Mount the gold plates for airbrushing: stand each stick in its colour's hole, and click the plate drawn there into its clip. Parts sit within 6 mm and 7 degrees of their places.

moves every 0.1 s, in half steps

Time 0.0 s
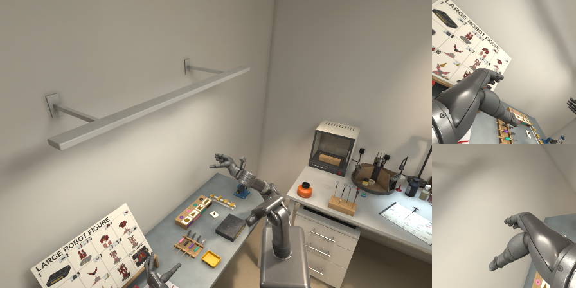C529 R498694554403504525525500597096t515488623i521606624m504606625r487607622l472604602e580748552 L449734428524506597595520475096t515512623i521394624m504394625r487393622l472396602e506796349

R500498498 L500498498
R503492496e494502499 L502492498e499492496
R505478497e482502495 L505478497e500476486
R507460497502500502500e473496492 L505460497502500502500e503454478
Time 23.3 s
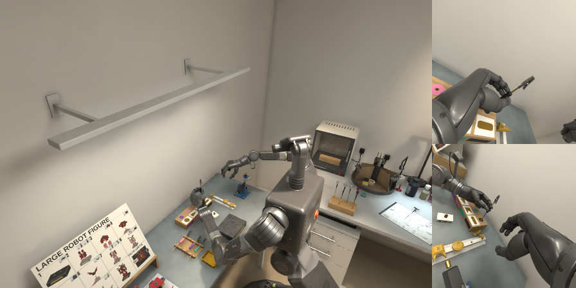C529 R519758608463593496408463491032t515523625i524571625m506571625r490541566l479539560e635715602 L475771586530508595595500470008t515465624i524442625m506441626r490458558l478459553e513764460

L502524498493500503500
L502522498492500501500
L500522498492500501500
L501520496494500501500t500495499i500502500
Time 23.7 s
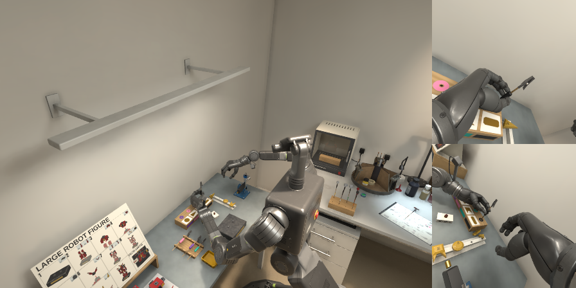C529 R519758608463593496408463491032t515523625i524571625m506571625r490541566l479539560e635715602 L476776586530513594595499470008t515465624i524442625m506441626r490458558l478459553e513764461

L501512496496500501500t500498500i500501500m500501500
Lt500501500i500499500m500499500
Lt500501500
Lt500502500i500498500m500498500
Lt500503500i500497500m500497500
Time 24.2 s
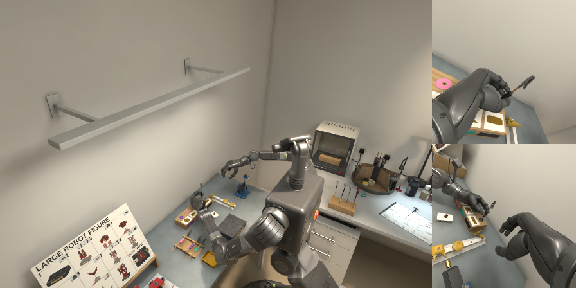C529 R519758608463593496408463491032t515523625i524571625m506571625r490541566l479539560e635715602 L476778585530515594595499470011t515466625i524440625m506440626r490458558l478459553e514764461

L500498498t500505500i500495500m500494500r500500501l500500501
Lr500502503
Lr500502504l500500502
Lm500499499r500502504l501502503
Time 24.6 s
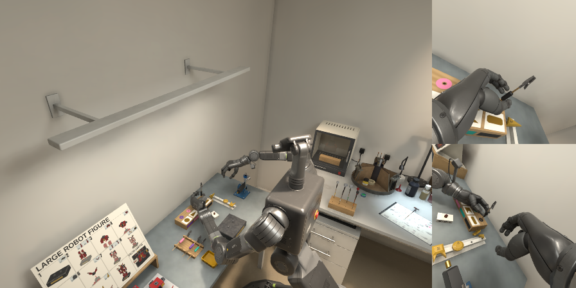C529 R519758608463593496408463491032t515523625i524571625m506571625r490541566l479539560e635715602 L476778585530515594595499470021t515471624i524435625m506434626r490459561l478459554e514764461

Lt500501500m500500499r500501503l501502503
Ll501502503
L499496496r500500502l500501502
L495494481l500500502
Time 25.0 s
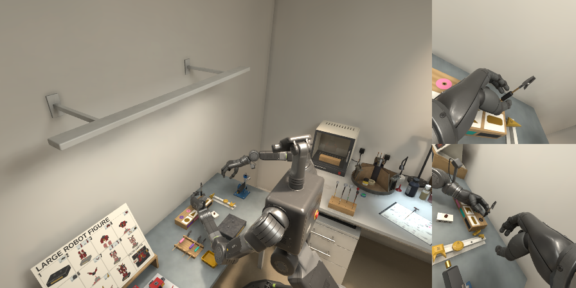C529 R519758608463593496408463491032t515523625i524571625m506571625r490541566l479539560e635715602 L476778585530515594595499470022t515472624i524435626m506434625r490460565l479461558e514764461

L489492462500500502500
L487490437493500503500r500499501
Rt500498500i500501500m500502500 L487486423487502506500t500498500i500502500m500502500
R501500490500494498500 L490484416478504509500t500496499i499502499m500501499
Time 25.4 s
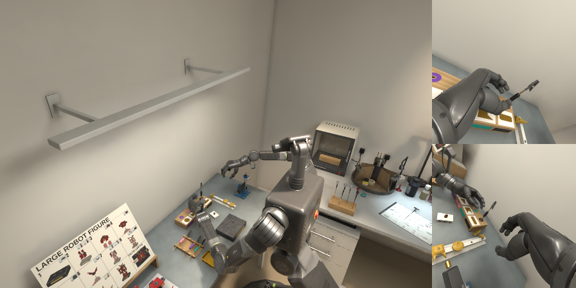C529 R519758607463593496408463491034t515522625i524571625m506571625r490541566l479539560e635715602 L473776573530522593595500469020t515471624i524436625m506435625r491460566l479461559e513767451

R503504482501488494500 L496484419470504514500t500493498i499503499m500502499r500500497l500499498
R504508474503478492500 L501486421465504515500t500499500i500501500m500500501r499500500l500500501e485500433
R505510468503472490500 L503486424465506515500t500497499i500502500m500501500r500500499l500500499e475492436
R505512462504468488500 L501488421465506517500t500498500m500502500r500499498l500500498e471484435
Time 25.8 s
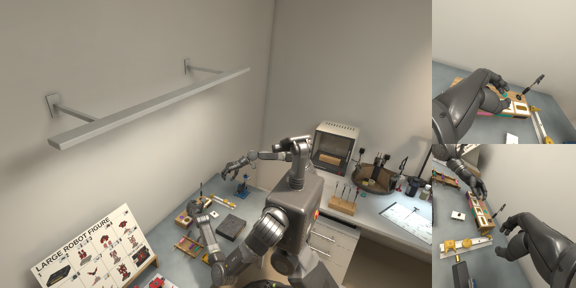C529 R520760602469595492408468476036t515521625i524572625m506572625r490541566l479539560e633716603 L473775557529546584594503466014t515467623i524438625m506436625r490460565l479461559e510768437

R506514456504466486500 L503490422465506517500t500502501i500499500m500501500r500500501l500500501
R506514456506464487500 L503490424465506517500
R506516456506462487500 L503492426465506517500l500500502
R506516456506464489500 L503492426465506517500
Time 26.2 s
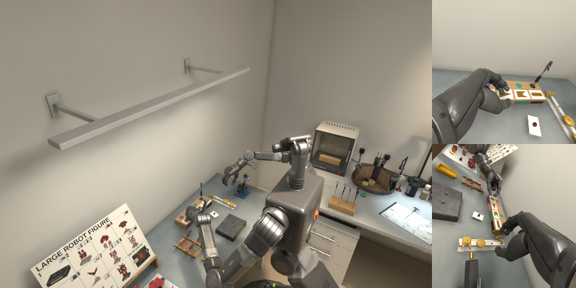C529 R522764594480597489415477453036t515521625i524572625m506572625r490541566l479539560e628719603 L473774542525568569592506462017t515469624i524437625m506437625r490460566l478461560e505764426

R506516456508464489500 L503494424467506517500
R507516454508464489500 L503496424467506519500
R506516456510464489500 L503496424465506519500
R506516456510464489500 L505496426465506519500
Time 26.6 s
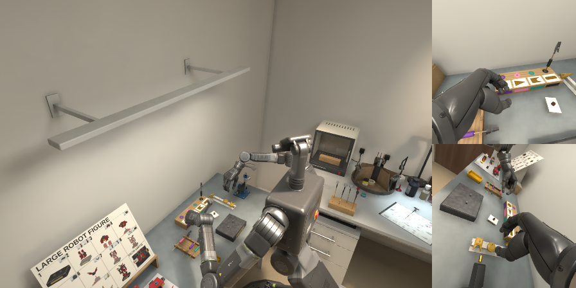C529 R524767586490599491428486432036t515521625i524572625m506572625r490541566l479539560e621721603 L473774526517584551590508457017t515469625i524437625m506437625r490460566l478461560e501759417

R506516458510464489500 L505498426467506519500
R507528463510470489500 L505500426467506519500e480468457
R507540469509476491500 L505502424467506519500e482466459
R507552481509486493500 L505502426467504521500e485470461
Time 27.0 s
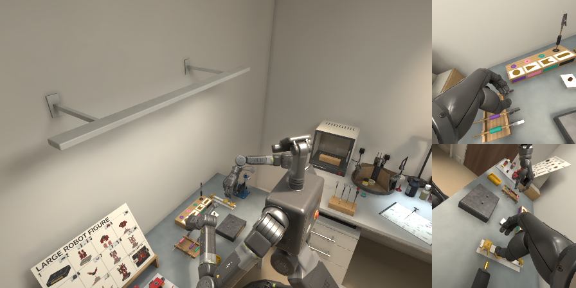C529 R525774579498600496442496419036t515521625i524572625m506573625r490541566l479539560e615724603 L474775511506595530587510452017t515469625i524437625m506437625r490460566l478461560e497752408

R507556491507494495500 L505504426469504522500
R507550497505498497500 L505506426469506522500
R506538499504500499500 L504508428469506522500
R502520500 L505520438473504518500
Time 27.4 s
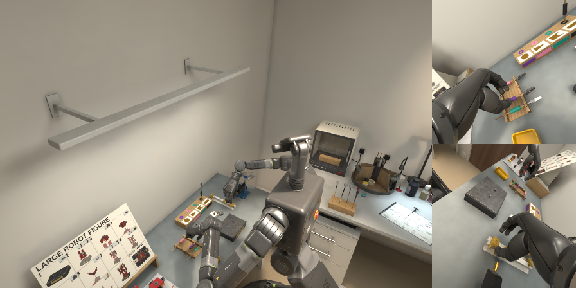C529 R526783579500600500443500418036t515521625i524572625m506573625r490541566l479539560e613727601 L474777496491599509584512446017t515469625i524437625m506437625r490460566l478461560e496747400

L505532452478502513500
R500502498 L504538470487502508500
L500534486
L501524496
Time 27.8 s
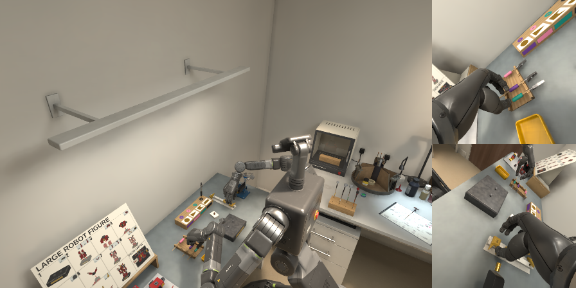C529 R526784579499600500443500418036t515521625i524572625m506573625r490541566l479539560e614727601 L474784490486599502582512445017t515469625i524437625m506437625r490460566l478461560e498747396

hold
L500502500500500500500
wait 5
R502498502 L500498502
hold
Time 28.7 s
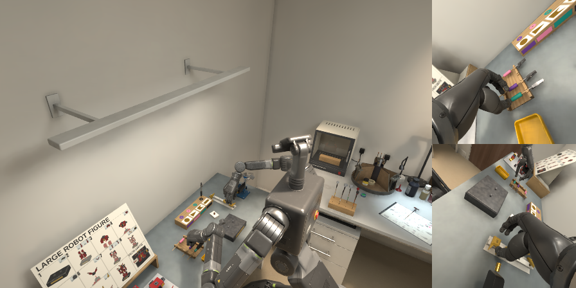C529 R526784579499600500443500418036t515521625i524572625m506573625r490541566l479539560e614727601 L474785490486599502582512445017t515469625i524437625m506437625r490460566l478461560e498747396

hold
hold
R498512498500500498500e494498501 L507512507
R498524498 L514524514
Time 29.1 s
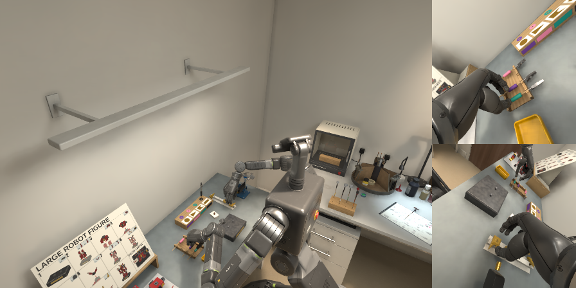C529 R526785579500600500443500418036t515521625i524572625m506573625r490541566l479539560e613727601 L474785491486599502582512445017t515469625i524437625m506437625r490460566l478461560e499748397

R498528498 L514530516498500500500
R498524500 L510528512
R500522500 L503526505
R500520500 L502524500
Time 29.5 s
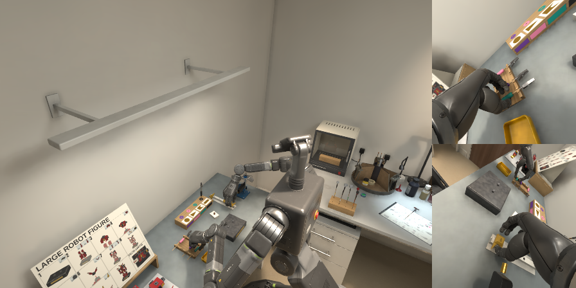C529 R526790579500600500443500418036t515521625i524572625m506573625r490541566l479539560e612729601 L476791493486599501582512445017t515469625i524437625m506437625r490460566l478461560e501752400

R502512500 L500516498
R500504498
hold
Rt500504500i500498500m500497500 Lt500496500i500502500m500502500
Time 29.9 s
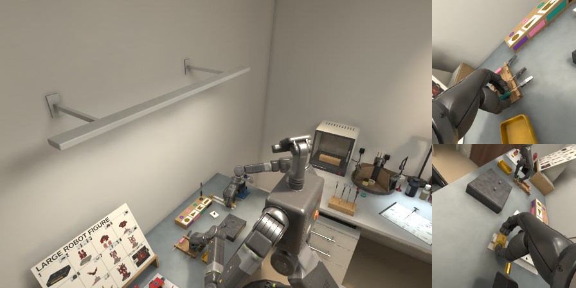C529 R526792579500600500443500418036t515521625i524572625m506573625r490541566l479539560e612730600 L476793493486599501582512445017t515469625i524437625m506437625r490460566l478461560e501752399

Rt500510500i500492500m500492500 Lt500494500i500504500m500505500
Rt500506500i500494500m500494500
Rt500506499i500498500m500498499r500500499l500500499 Lt500495500i500504500m500505500
Rt500506498i499499499m500498499r500500497l501500497 Lt500498499i500501500m500501499
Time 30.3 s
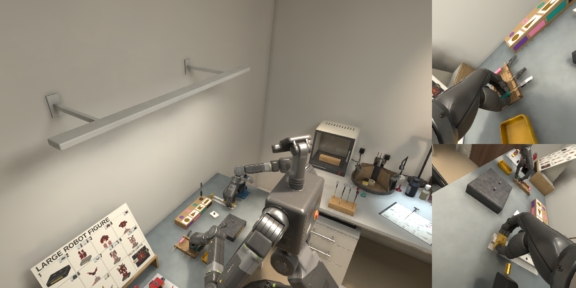C529 R526792579500600500443500418024t515527625i524567625m506567625r490541566l479539560e612730600 L476793493486599501582512445009t515465625i524440625m506440626r490460566l478461560e501752399

Rt501507498i499497499m500497499 Lt501494497i499502499m500502498r500500498l501500499
Rr500500497l501500497 Lr500500497l501500497
Rr500500497l500500498 Lt500493498i499503499m500504499
Rt500505499l500500498 Lt500494499r500500497l500500497
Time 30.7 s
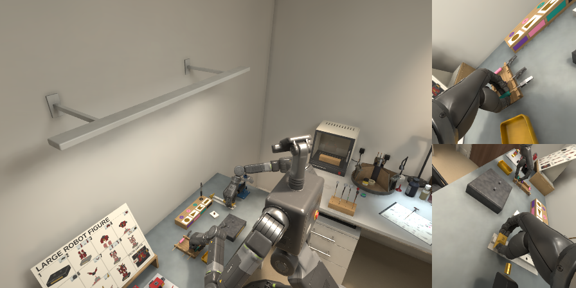C529 R526792579500600500443500418022t515529624i523567625m506566625r490540562l479539556e612730600 L476793493486599501582512445008t515463624i523440625m506440625r490460563l479461557e501752399

Rr500501498l500501498 Lr500500497
Rr500501498 Ll500500498
hold
R500494500 L500488500i500503499r500499498l500499498
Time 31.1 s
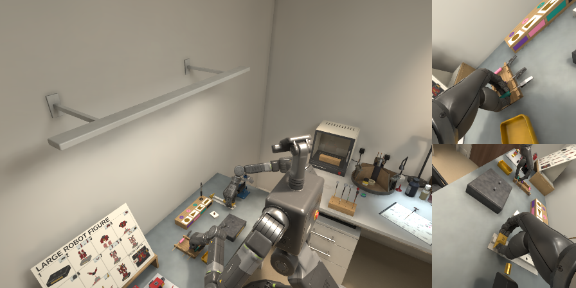C529 R526792579500600500443500418022t515529624i523567625m506566625r490541559l479540554e612730600 L476793493486599501582512445008t515464624i523440625m507441625r490460561l479461555e501752399

R500484500 L500470500e488490502
R500470500 L499450506504498499500e481486505
R500460500 L496438516509498493500
R500454502498504502500 L494438529518498488500
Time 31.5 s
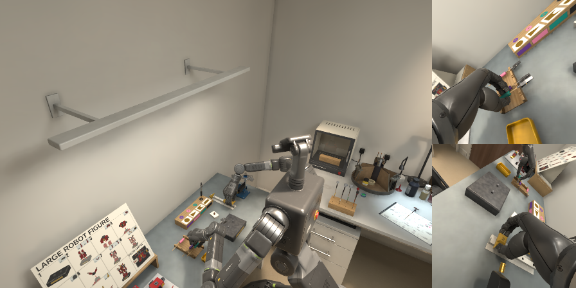C529 R526787579500600500443500418022t515529624i523567625m506566625r490541559l479540554e613728601 L476785495488599503583512446008t515464624i524441625m507441625r490459559l478460553e498750400

R495452505493510505500 L490446543525496483500
R490452513489520508500 L490456553531496478500
R485456518486526514500 L487460559534496477500
R483460520484532516500 L487464559533496479500
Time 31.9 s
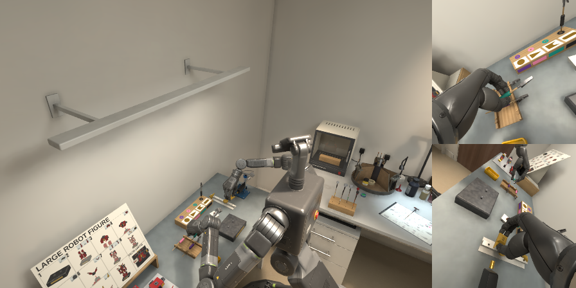C529 R524778581494600494434492425022t515529624i523567625m506566625r490541559l479540554e616726602 L474776505501598522586510450008t515464624i524441625m507441625r490459559l478460553e496750405

R483462520484534516500 L488466557533496479500
R481462521486534516500 L490468557535494479500
R481462521488536516500 L488470557535494479500
R479462521489538517500 L490474557535496479500
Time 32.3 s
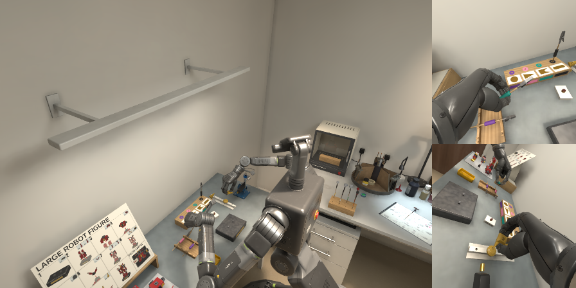C529 R519771585481597487420477444022t515529624i523566625m506566625r490541559l479540554e623725602 L472770518514589544589508455008t515464624i524441625m507441625r490459559l478460553e497754410

R478462523492538515500e528482502 L490476557535496481500
R477462521492540513500 L490478557537496481500
R477462521494540511500 L490480557537494481500
R477468519497540510500 L490484557535494481500
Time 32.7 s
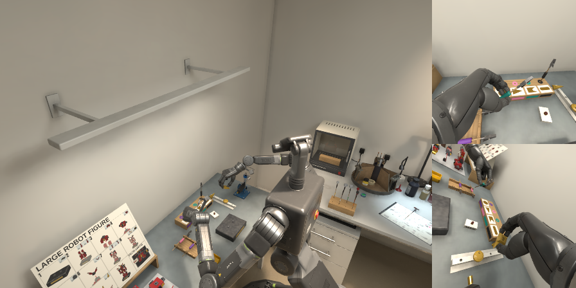C529 R514764590469594488411467469022t515529624i523566625m506566625r490541559l479540554e627721602 L471765530524573564591506459008t515464624i524441625m507441625r490459559l478460553e500758416

R477468519499536508500 L490484557535494481500e515522537
R480472513499530504500 L490486557537496481500
R486480510500522502500 L490488557537496483500
R491488505500514502500 L490490557537496483500
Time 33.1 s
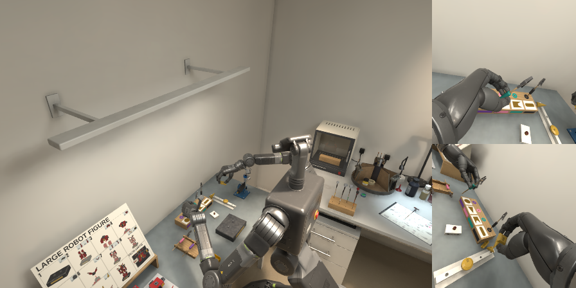C529 R510759594464593495408463488022t515529624i523566625m506566625r490541559l479540554e627719603 L469762543530551581593504463008t515464624i524441625m507441625r490459559l478460553e503762424

R496492501 L492492557537494483500
L491494559537494483500
L491496559537494485500
L491498561537494485500
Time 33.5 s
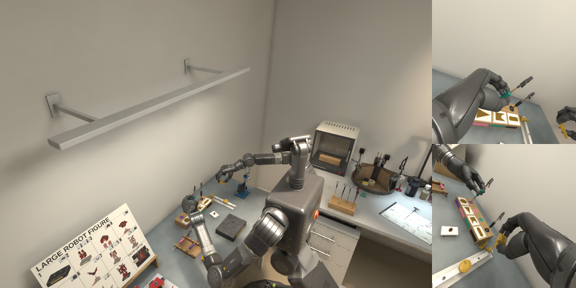C529 R510758594463593496408463491022t515529624i523566625m506566625r490541559l479540554e627719603 L467760554531530590594502467008t515464624i524441625m507441625r490459559l478460553e507766434

L493502562535496485500
L497510560526496490500
L500520559515498494500
L503528547
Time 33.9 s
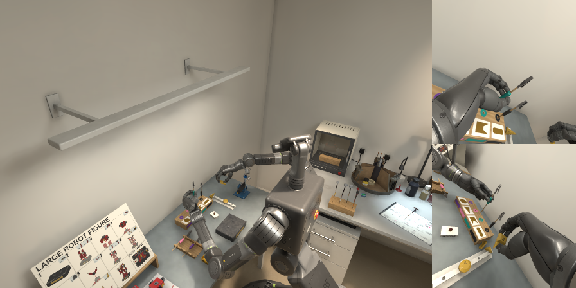C529 R510758594463593496408463491022t515529624i523566625m506566625r490541559l479540554e627719603 L467761568531507595595500469008t515464624i524441625m507441625r490459559l478460553e507765444

L501530524
L501524506
Rt499505499i501498500m500497499l500501499 L500514498
hold
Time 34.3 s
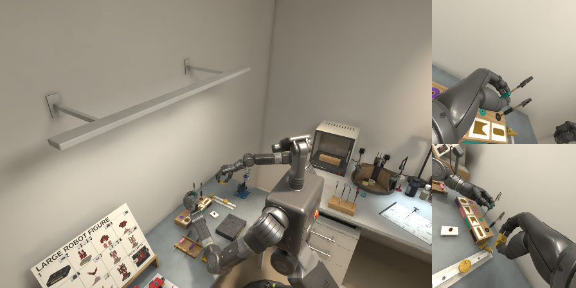C529 R510758594463593496408463491022t515529624i524566625m506566625r490541559l479540554e627719603 L467766572531506595595500469008t515464624i524441625m507441625r490459559l478460553e505763447

hold
R500498498500502500500
hold
Lt502494498r500499499
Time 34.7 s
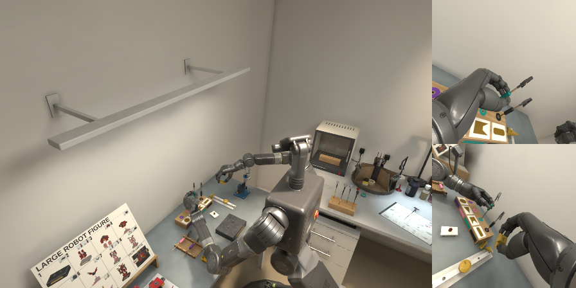C529 R510758594463593496408463492022t514529624i524566625m506566625r490541559l479541553e627720603 L467766572531507595595500469008t515464624i524441625m507441625r490459559l478460553e505763447

hold
hold
hold
hold
